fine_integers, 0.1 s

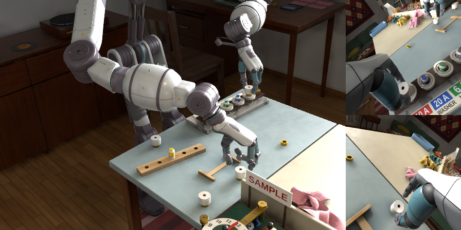R 828 -311 847, 1 0 -100, 94 34 1, 32, tips 21 21 153, 21 94 155, 9 54 93. L 550 93 870, -1 -1 -100, -98 18 1, 18, tips 21 -31 153, 23 -83 154, 9 -55 78. Base. Camera 1503 -1176 1673, -65 57 -51, 68 73 -6
82819,-31107,84715,18012,25678,57,3213,2105,2142,15315,2143,9370,15469,895,5420,9256,55000,9319,87045,20056,-24037,1,1760,2148,-3147,15300,2331,-8349,15434,880,-5545,7847,0,0,0

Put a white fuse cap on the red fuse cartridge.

82807,-31116,84780,18010,25673,62,3226,2112,2094,15258,2122,9378,15469,895,5413,9217,55088,9322,87058,20059,-24039,10,242,2249,-3902,15149,2381,-7655,15285,883,-5465,7904,-2,8,0
